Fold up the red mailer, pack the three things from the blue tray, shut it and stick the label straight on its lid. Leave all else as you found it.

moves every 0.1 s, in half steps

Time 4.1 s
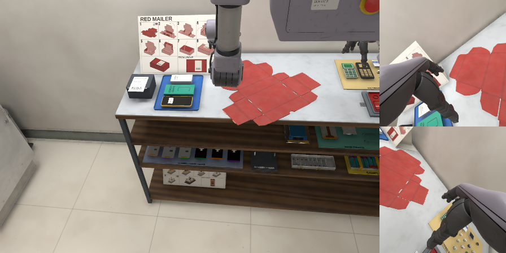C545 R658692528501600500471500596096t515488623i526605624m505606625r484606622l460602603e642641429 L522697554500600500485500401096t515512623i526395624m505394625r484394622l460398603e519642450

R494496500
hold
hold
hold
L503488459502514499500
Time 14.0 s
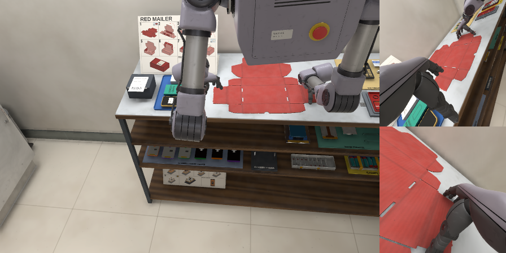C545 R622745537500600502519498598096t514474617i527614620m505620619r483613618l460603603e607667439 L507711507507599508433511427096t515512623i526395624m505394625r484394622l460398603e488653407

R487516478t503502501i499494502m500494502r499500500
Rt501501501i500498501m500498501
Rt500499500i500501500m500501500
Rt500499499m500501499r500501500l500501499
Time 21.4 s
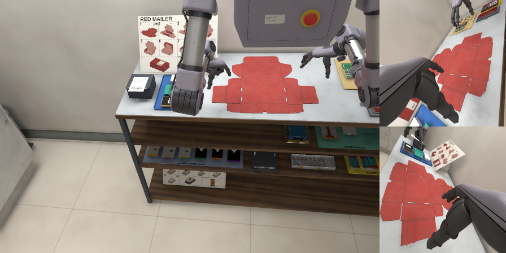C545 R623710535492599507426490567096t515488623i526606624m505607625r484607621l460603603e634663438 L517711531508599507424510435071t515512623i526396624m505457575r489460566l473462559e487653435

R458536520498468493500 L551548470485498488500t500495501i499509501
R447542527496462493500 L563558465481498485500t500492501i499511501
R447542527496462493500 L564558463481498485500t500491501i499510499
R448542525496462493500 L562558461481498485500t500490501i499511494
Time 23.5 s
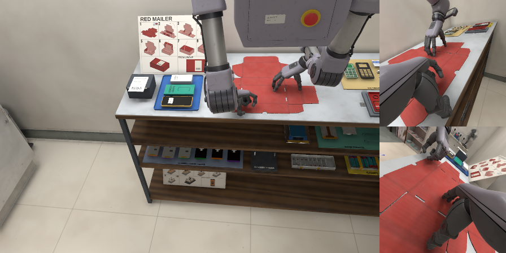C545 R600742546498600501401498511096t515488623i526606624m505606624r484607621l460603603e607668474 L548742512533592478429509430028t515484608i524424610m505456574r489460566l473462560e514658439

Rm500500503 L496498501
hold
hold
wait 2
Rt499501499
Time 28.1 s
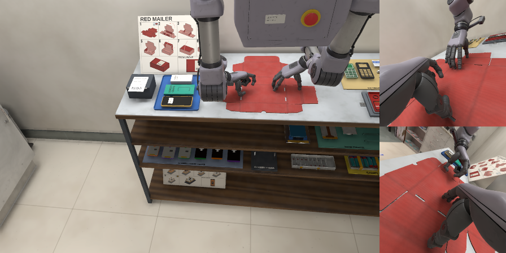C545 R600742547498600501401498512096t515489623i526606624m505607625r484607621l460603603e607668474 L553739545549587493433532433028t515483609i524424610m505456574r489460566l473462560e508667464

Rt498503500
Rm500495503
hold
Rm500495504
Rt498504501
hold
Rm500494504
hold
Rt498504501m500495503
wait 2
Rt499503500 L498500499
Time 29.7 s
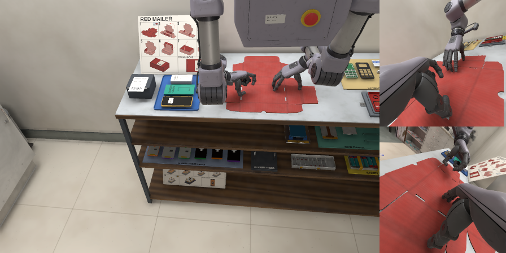C545 R600742547497600501401497512096t515489622i526606624m505607625r484607621l460603603e607668474 L552734538549587493432532434028t515483609i524424610m505456574r489460566l473462560e507666458

L481470408497502505500
L486500405489500511500
L486530412480500520500
L490550429478500521500
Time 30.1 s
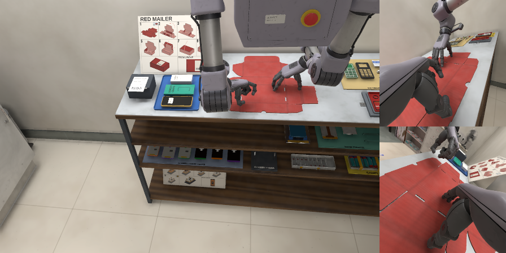C545 R600742547498600501401497512096t515489622i526606624m505607625r484607621l460603603e607668474 L549734521542590486430522432028t515483609i524424610m505456574r489460566l473462560e509660442

Rt499504501 L490562444480502520500
L492556467488500513500
L493542486
L497522503
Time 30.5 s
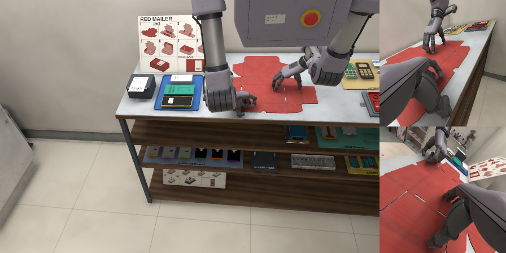C545 R600742547498600501401497512096t515489623i526606624m505607625r484607621l460603603e607668474 L548746513533592477428509431028t516483608i524424610m505456574r489460566l473462560e513660442

L499508518
L503504528
L504502532
L502502525t497500500
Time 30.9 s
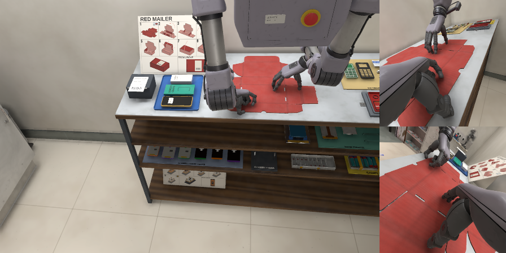C545 R600742547498600502401497512096t515489623i526606624m505607625r484607621l460603603e607668474 L549746518532592477428508431029t519485609i524424610m505456574r489460566l473462560e513661446

Lt496500500
L500500508503502497500t495499500
L498496508505502495500t494498500
L498494508505500495500t493497499
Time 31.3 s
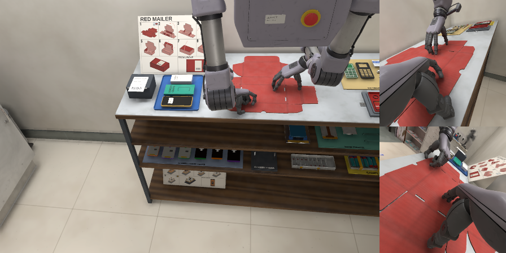C545 R600742547498600502401497512096t515489623i526606624m505607625r484607621l460603603e607668474 L549746518534591477428509431031t518486609i524424610m505456574r489460566l473462560e513662446

L497494505505500495500
L496488507508500494500t494496498
L496482507511500490500
L498474508514502487500t497496498
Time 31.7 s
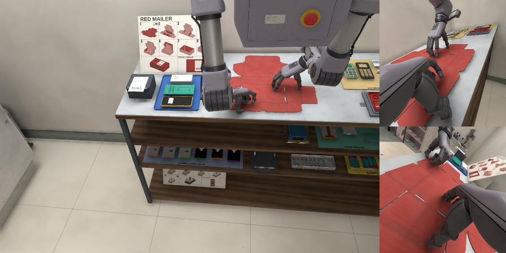C545 R600742547498600502401498512096t516489623i526606624m505607625r484607621l460603603e607668474 L549743518538591482429517431030t514485609i524424610m505456574r489460566l473462560e511661445

L499466512517502484500
L499462518517500484500t498495498
L499460518514500485500t501498500
L499462520507500489500t503501501
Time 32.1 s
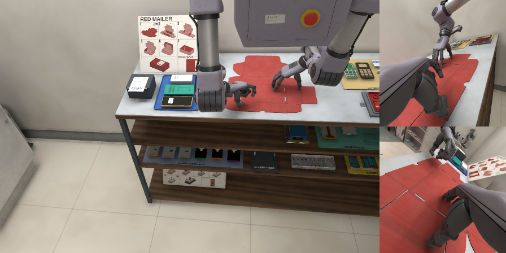C545 R600742547498600502401498512096t516490623i526606624m505607625r484607621l460603603e607668474 L550737522547588491431530434026t512481607i524424610m505456574r489460566l473462560e505660443

L500460531503500495500t503502501
Rt497503500 L503468542
L506480549t501501500
L506494555t501501500
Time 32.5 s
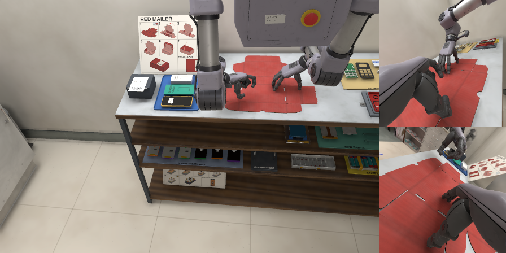C545 R600742547498600502401498512096t516490623i526606624m505607625r484607621l460603603e607668474 L551730531549587492432533435028t515483608i524424610m505456574r489460566l473462560e505662447

Rt497504501m500493504 L506508555
L505520551
Rt497504501 L504528547
L504536540
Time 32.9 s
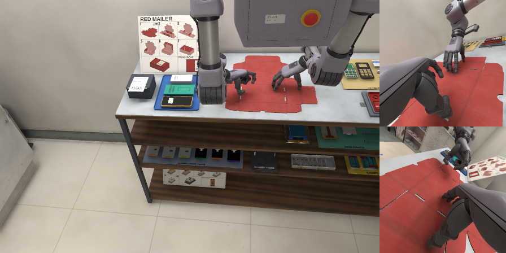C545 R600742547498600502401497512096t516490623i526606624m505607625r484607621l460603603e607668474 L553734542549587492432533435028t516483608i524424610m505456574r489460566l473462560e507666458

Rm500493503 L501538533
Rt497503500 L500528523
L497514510
Rt497503501
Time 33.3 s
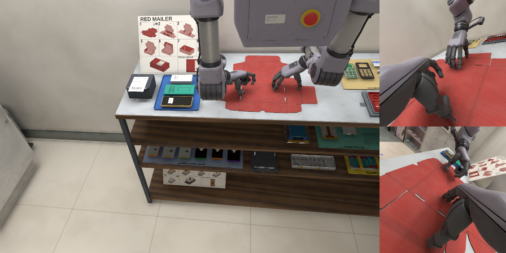C545 R600742547498600502401498512096t515490622i526606624m505607625r484607621l460603603e607668474 L553739546549587492432533435028t516483608i524424610m505456574r489460566l473462560e507668465

hold
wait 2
Rt498503500
hold
L499502498
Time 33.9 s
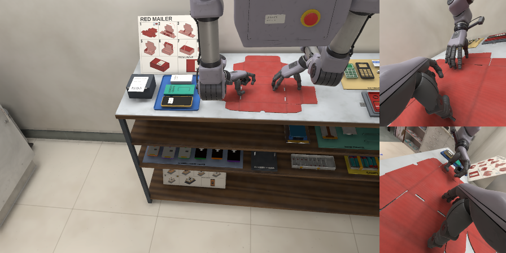C545 R600742547498600502401497512096t515490623i526606624m505607625r484607621l460603603e607668474 L553739546549587493432533435028t516483608i524424610m505456574r489460566l473462560e507668465

L499502496
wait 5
Rt499503501
hold
Rm500493503
hold
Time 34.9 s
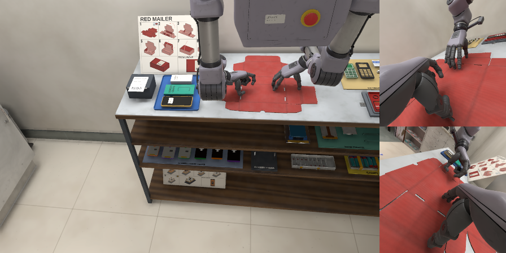C545 R599742547498600502401498512096t515490623i526606624m505606625r484607621l460603603e607668474 L553739546549587493432533435028t516483608i524424610m505456574r489460566l473462560e507667465

hold
hold
L490474466500502500500
L483450433500504500500
L478458409497504503500
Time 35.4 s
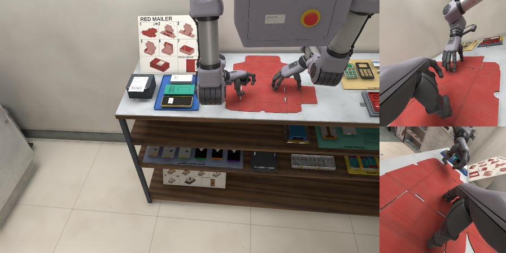C545 R599742547498600502401497512096t515489623i526606624m505606625r484607621l460603603e607668474 L551733537548587492431532436028t516483608i524424610m505456574r489460566l473462560e506666457

L481482408492502506500
L484512405484502514500
L486538412479500523500
L491556433482500522500
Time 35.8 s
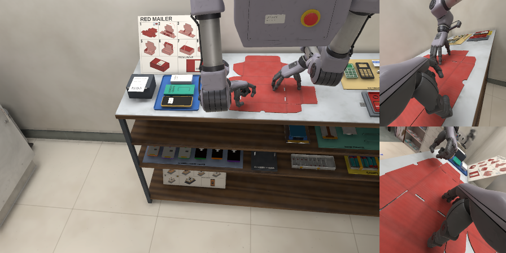C545 R599742547498600502401498512096t515490623i526606624m505606625r484607621l460603603e607668474 L548737519538591482428517433028t516484608i524424610m505456574r489460566l473462560e509661443

Rt499502500 L492562452485500517500
L492552475491500510500
L496534493
Rt500502500 L499516512
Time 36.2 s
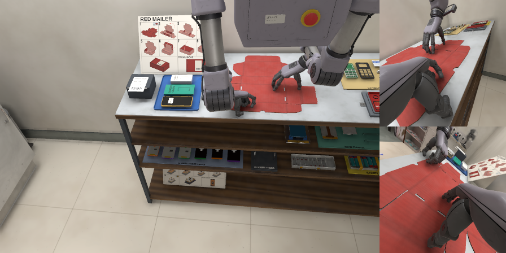C545 R599742547498600502401498512096t515490623i526606624m505606625r484607621l460603603e607668474 L547746514532592477427509432028t517484608i524424610m505456574r489460566l473462560e512661444

L500506523
L504504530
L504504530t496500501
L503504521
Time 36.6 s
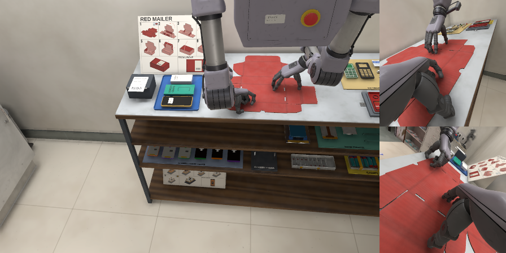C545 R599742547498600502401498512096t515489622i526606624m505607625r484607621l460603603e607668474 L548746519532592476427508432030t520485608i524424610m505456574r489460566l473462560e512662448

Rm500493504 L499502510t494498500
L500500508503502497500t493497500
L500496506505502495500t492497500
L498494508508500494500t491496500
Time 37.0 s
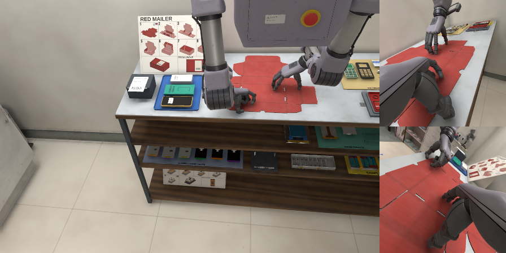C545 R600742547498600502401497512096t515490622i526606624m505607625r484607621l460603603e607668474 L548746519533591476427509433031t519486609i524424610m505456574r489460566l473462560e512663448

L498492508508500494500
L496488509508502492500t492495498
L498480508511502489500t494494498
L497472510514500485500
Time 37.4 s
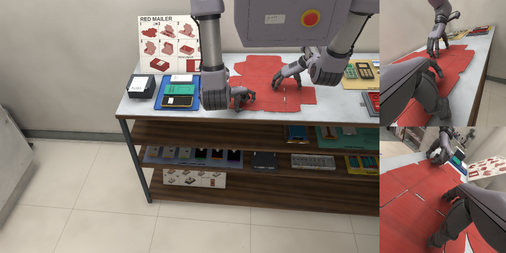C545 R599742548498600502401497513096t517490623i526606624m505607625r484607621l460603603e607668474 L548743520539590482427518433031t512486610i524424610m505456574r489460566l473462560e509662446

L498464514517500482500t498494497
Rt497502501 L501460521517500484500t499493497
L503460521512502487500t502496498
Rm500492503 L503462521t504502501
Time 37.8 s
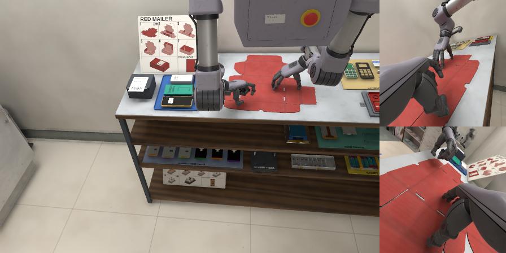C545 R599742548498600502401498513096t517490623i526606624m505607626r484607621l460603603e607668474 L549735524548587491430532436025t512480607i524424610m505456574r489460566l473462560e504661445

L504460532503500497500t504504501
Rt497502500 L507470543
Rt496502500 L508486550
L507502553
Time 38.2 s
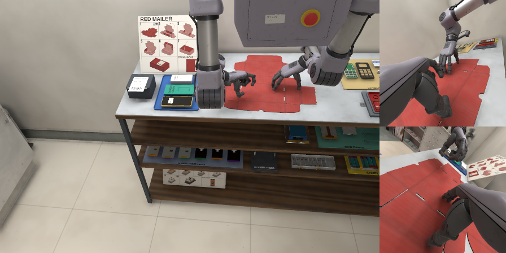C545 R599742548498600502401497513096t516490623i526606624m505607625r484607621l460603603e607668474 L551730534548587492430533436028t515484608i524424610m505456574r489460566l473462560e505663450

Rm500493502 L508514550
L506524547
L505532543
Rm500492503 L503538534
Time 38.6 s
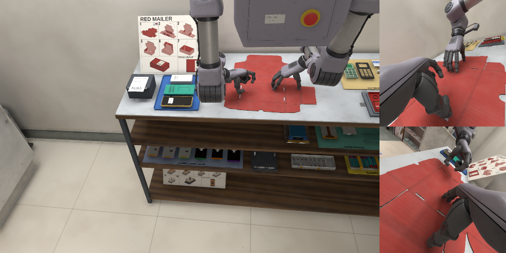C545 R599742548498600502401498513096t516490623i526606624m505607624r484607621l460603603e607668474 L552735544549587492430533436028t515484608i524424610m505456574r489460566l473462560e506667461

L504536526
L502524517
hold
Rm500492504
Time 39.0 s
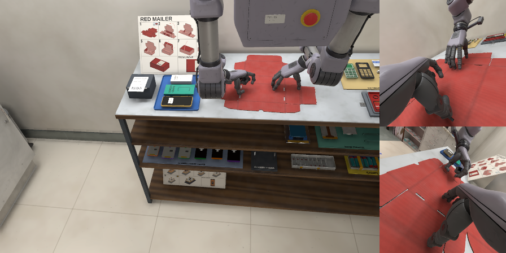C545 R599742548498600502401498513096t516490623i526606624m505607625r484607621l460603603e607668474 L553739548549587492430533436028t515484608i524424610m505456574r489460566l473462560e507668467

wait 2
Rt496502500
hold
L497502495
Rm500491504
Rt497502500
hold
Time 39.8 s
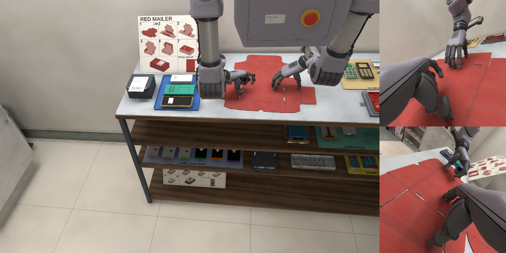C545 R599742548498600502401498513096t515491623i526606624m505607625r484607621l460603603e607668474 L553739547548587492430533436028t515484608i524424610m505456574r489460566l473462560e507668467

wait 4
Rt498503501m500490503
Rt498502500
hold
Rt499503501
Rm500491503
hold
hold
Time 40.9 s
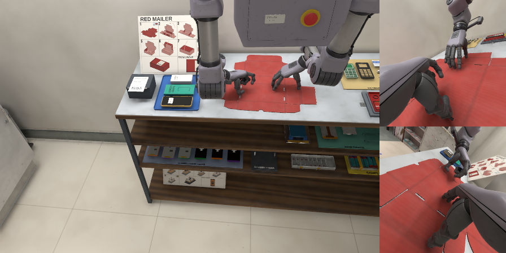C545 R599742548498600502401498513096t515490623i526606624m505606625r484607621l460603603e607668474 L553739548548587492430533436028t515484608i524424610m505456574r489460566l473462560e507668467

hold
Rt499502500
hold
L498500493
L495492474495500503500
L487486447492502508500
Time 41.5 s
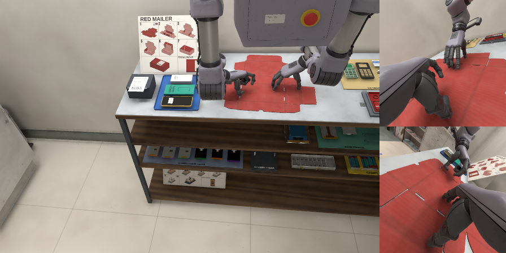C545 R599742548498600502401498513096t515490623i526606624m505606625r484607621l460603603e607668474 L552738544547588490430530436028t515484608i524424610m505456574r489460566l473462560e507668465

L483490423488504513500
L480500410488504515500
L480508404485502517500
Rt499502500 L477512401485504517500
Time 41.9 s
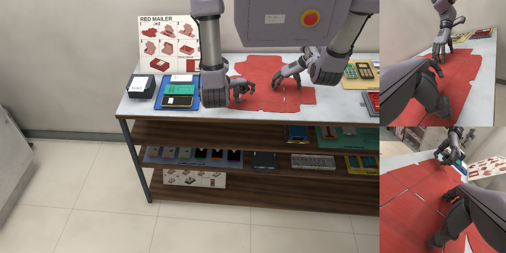C545 R599742548498600502401498513096t515490623i526606624m505606625r484607621l460603603e607668474 L548738526537591481426516435028t515484608i524424610m505456574r489460566l473462560e509664451

L481522423488502513500
L487538449492502508500
Rt500503501 L493540473495502505500
L497532489
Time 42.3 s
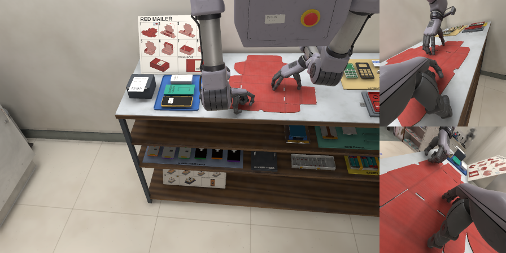C545 R599742548498600502401498513096t515490623i526606624m505606625r484607621l460603603e607668474 L546745516531592475424509436028t515484608i524424610m505456574r489460566l473462560e510662445

L497518497
hold
Lt499500501
hold
Rt500502500 L499504496
Rm500491504
Rt500503501 Lt498501501
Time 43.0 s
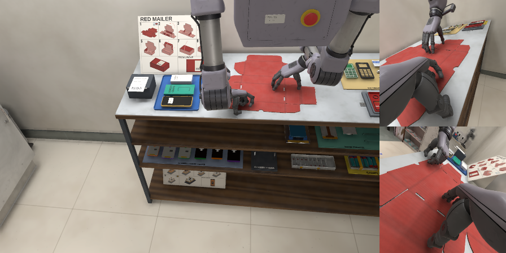C545 R599742548498600502401498513096t515490623i526606624m505606625r484607621l460603603e607668474 L545746516531592475424508436028t517483608i524424610m505456574r489460566l473462560e510662446

Rm500491504
hold
Lt497501501
Rt500502500 Lt497501502
hold
hold
Rt500503501
Rm500491503 Lt497501501
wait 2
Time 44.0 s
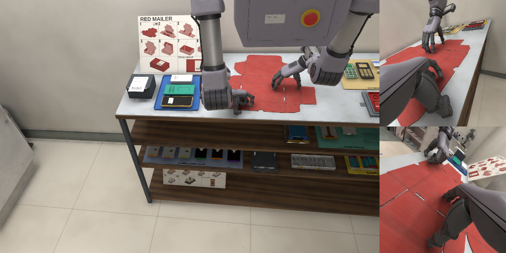C545 R599742548498600502401498513096t515490623i526606624m505606625r484607621l460603603e607668474 L545746516531592475424508436028t516483608i524424610m505456574r489460566l473462560e510662446

Rt500502500 L499506502
L502506509t496501501
L502506515t496501501
L504506518
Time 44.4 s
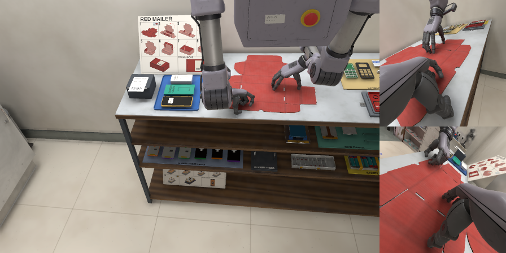C545 R599742548498600502401498513096t515490623i526606624m505607625r484607621l460603603e607668474 L546746518531592475424508435030t517485609i524424610m505456574r489460566l473462560e510663448

L504506516t494499501
L504506516
hold
Lt493498500
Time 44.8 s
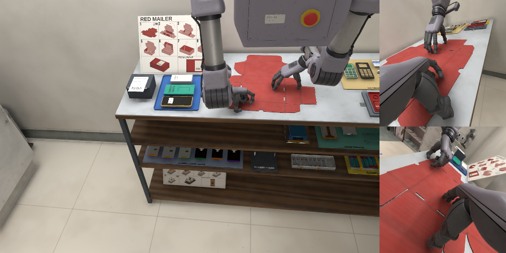C545 R599742548498600502401498513096t515490622i526606624m505607625r484607621l460603603e607668474 L546746521530592475424507435030t517486609i524424610m505456574r489460566l473462560e511663450

L499508502t493497500
hold
Lt493497500
L499506502t493496500
hold
Lt493496501
hold
hold
hold
hold
Lt493496500
Lt493495500
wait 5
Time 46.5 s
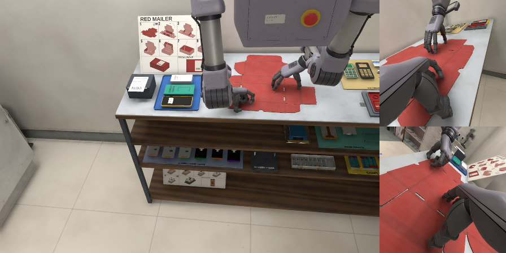C545 R599742548498600502401498513096t515490623i526606624m505606625r484607621l460603603e607668474 L546746520530592474424507435029t516484608i524424610m505456574r489460566l473462560e511663450

Rm500491503
hold
Rt501502501 Lt493495501
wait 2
Lt493495500
Rm500492503
hold
L501504504505502495500t493495500
L501500504
L500498506505500495500
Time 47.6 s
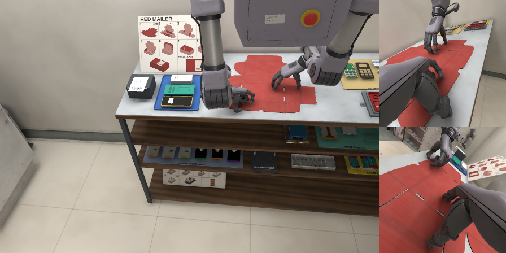C545 R599742548498600502401498513096t515490623i526606624m505606625r484607621l460603603e607668474 L546746520531592475424508435029t515484609i524424610m505456574r489460566l473462560e511663449

L500498506503500495500
L498498506503502495500
L498496508505502495500t495494499
L498496508505502495500t496494499
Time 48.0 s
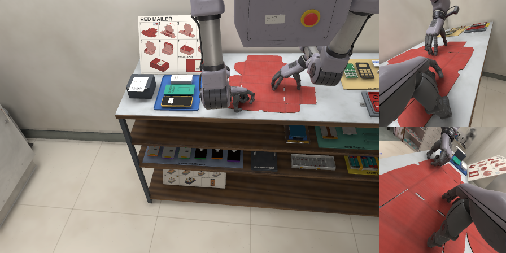C545 R599742548498600502401498513096t516490623i526606624m505606625r484607621l460603603e607668474 L547745520533591477425511435029t513484610i524424610m505456574r489460566l473462560e510663449

L498494506505502495500
L500490506505500495500t498494498
L500488508506500493500t499494498
L500488508506500493500
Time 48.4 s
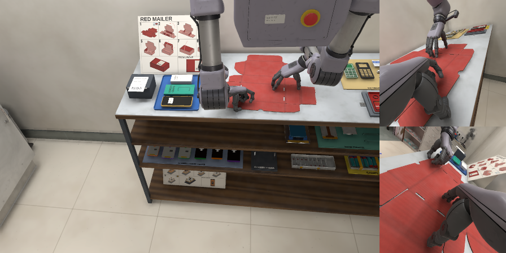C545 R599742548498600502401498513096t516491623i526606624m505607625r484607621l460603603e607668474 L547744521536591480425516436030t512485610i524424610m505456574r489460566l473462560e508663448

L500490506t500493497
Rt499502500 L501494504t500493497
Lt501493497
hold
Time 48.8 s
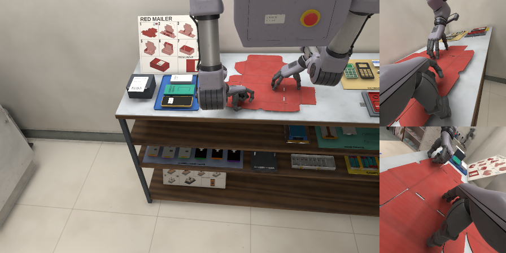C545 R599742548498600502401498513096t516490623i526606624m505607625r484607621l460603603e607668474 L546743521538591481425518436028t514483609i524424610m505456574r489460566l473462560e507663448

Rm500492504 Lt501494498
Rt499502500
hold
Rt498502500 Lt500495499
Rm500491503
hold
Lt500494499
hold
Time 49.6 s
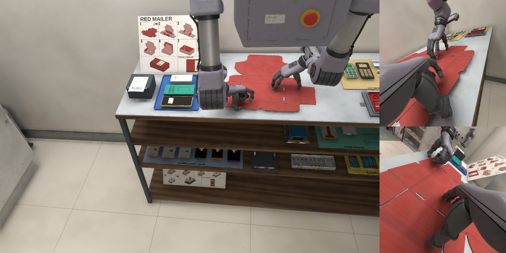C545 R599742548498600502401498513096t516490622i526606624m505607625r484607621l460603603e607668474 L546743521538591481425518436028t515483609i524424610m505456574r489460566l473462560e507663448

Rm500491503
hold
Lt500493499
Rt498502501
hold
Rm500491503 Lt500503500
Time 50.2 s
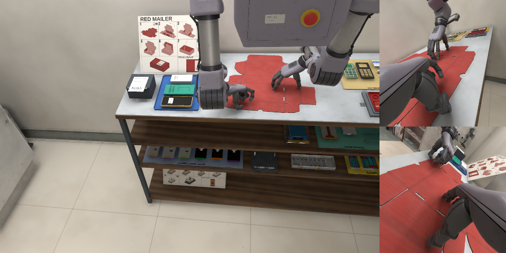C545 R599742548498600502401498513096t516490623i526606624m505606625r484607621l460603603e607668474 L547742522538591481425518436022t516477608i524424610m505456574r489460566l473462560e507663448

Lt500506501
Rt497503500
Rt497502500
hold
Lt500501500
Rt498503501
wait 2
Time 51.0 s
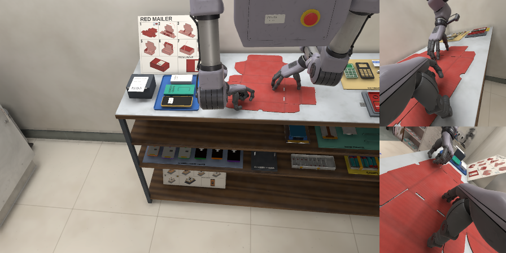C545 R599742548498600502401498513096t515490623i526606624m505606625r484607621l460603603e607668474 L547742522538591481425518436028t515484609i524424610m505456574r489460566l473462560e507663448

Rt498502500
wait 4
Rt498503500
hold
Rt497502500
Rm500490504
hold
hold
Rt498502501
hold
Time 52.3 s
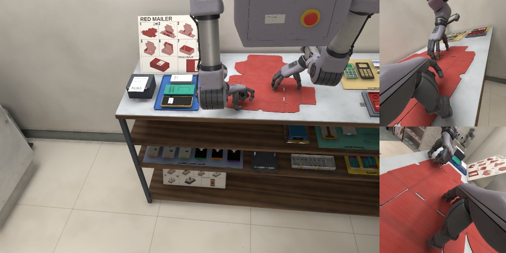C545 R599742548498600502401498513096t515490622i526606624m505607625r484607621l460603603e607668474 L547742522538591481425518436028t515484609i524424610m505456574r489460566l473462560e507663448

Rm500490503
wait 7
Rm500491503
hold
hold
Rt499502500
hold
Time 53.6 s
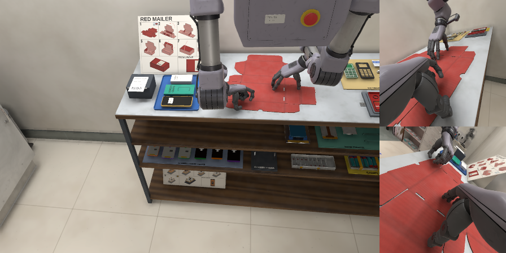C545 R599742548498600502401498513096t515490623i526606624m505607625r484607621l460603603e607668474 L547742522538591481425518436028t515484609i524424610m505456574r489460566l473462560e507663448

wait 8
Rt499503501
Rt499502500
Rt499503501
hold
hold
hold
Rt499502500
hold
hold
hold
Rm500490504
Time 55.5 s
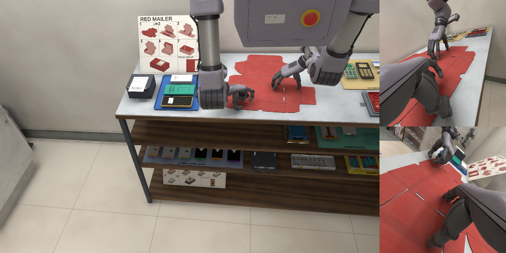C545 R599742548498600502401498513096t515490623i526606624m505607625r484607621l460603603e607668474 L547742522538591481425518436028t515484609i524424610m505456574r489460566l473462560e507663448

Rt499503501
Rt499502501 L493502494501492504500
L488502491501480511500
Rt499502500 L485504486503472513500
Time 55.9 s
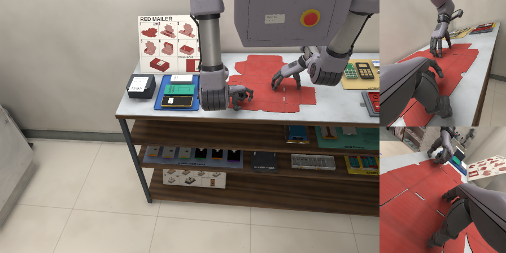C545 R599742548498600502401497513096t515490623i526606624m505606625r484607621l460603603e607668474 L545743522535592485431515430028t515484609i524424610m505456574r489460566l473462560e508662445

L485504488502470515500
L482504489502472515500
Rt499503501 L486506490505474514500
Rt499502500m500490503 L490514491504482509500
